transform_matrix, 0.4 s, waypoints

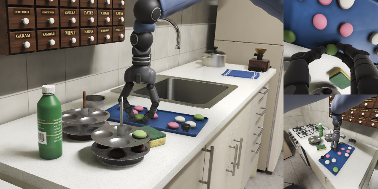R 593 -490 947, 0 0 -100, -100 6 0, 31, tips 0 -27 176, 15 26 178, -15 26 178. Camera 501 608 1307, 7 -96 -25, -100 -9 4
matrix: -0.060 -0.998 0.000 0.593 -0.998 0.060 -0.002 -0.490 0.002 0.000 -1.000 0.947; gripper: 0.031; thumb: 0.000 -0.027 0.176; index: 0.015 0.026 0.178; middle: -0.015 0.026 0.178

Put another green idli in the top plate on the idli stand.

matrix: -0.060 -0.998 -0.002 0.602 -0.998 0.060 -0.002 -0.421 0.002 0.002 -1.000 0.995; gripper: 0.016; thumb: 0.000 -0.021 0.174; index: 0.015 0.020 0.177; middle: -0.015 0.020 0.177
